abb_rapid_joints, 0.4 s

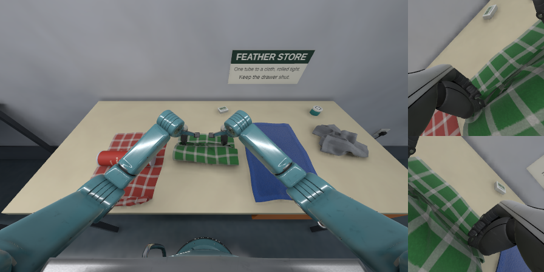R joints 45 13 -43 89 15 -87 42, 547 -95 857, -12 0 -99, 99 0 -12, 0, tips 15 45 122, 20 56 125, 4 53 124. L joints 43 11 -40 89 13 -87 39, 546 95 857, -13 0 -99, -99 0 13, 0, tips 17 -46 122, 19 -57 125, 5 -52 123. Torso joints 319. Base. Head 0 49. Camera 142 0 1372, 66 0 -75, 0 -100 0
T_ROB_R: MoveAbsJ [44.6,12.7,-43.0,89.3,14.8,-86.7,41.6], vmax, fine, tool0;
T_ROB_R: g_MoveTo 0.0;
T_ROB_R: Set_thumb [14.5,45.5,122.0];
T_ROB_R: Set_index [20.2,56.0,124.7];
T_ROB_R: Set_middle [4.0,53.4,123.7];
T_ROB_L: MoveAbsJ [43.3,11.0,-40.3,89.2,12.8,-87.5,39.3], vmax, fine, tool0;
T_ROB_L: g_MoveTo 0.0;
T_ROB_L: Set_thumb [16.6,-46.3,122.1];
T_ROB_L: Set_index [19.4,-57.3,125.2];
T_ROB_L: Set_middle [4.7,-51.8,122.8];
Set_torso [319.2];
Set_base [0.0,0.0,0.0];
Set_head [0.1,48.8];

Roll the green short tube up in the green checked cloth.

T_ROB_R: MoveAbsJ [44.7,12.4,-43.0,88.2,15.0,-86.2,41.3], vmax, fine, tool0;
T_ROB_R: Set_thumb [18.6,69.3,109.1];
T_ROB_R: Set_index [19.7,36.8,115.5];
T_ROB_R: Set_middle [4.5,46.8,120.3];
T_ROB_L: MoveAbsJ [43.2,10.8,-40.3,88.0,13.0,-86.9,39.1], vmax, fine, tool0;
T_ROB_L: Set_thumb [19.5,-70.5,109.2];
T_ROB_L: Set_index [19.8,-36.6,115.1];
T_ROB_L: Set_middle [5.0,-45.2,119.7];
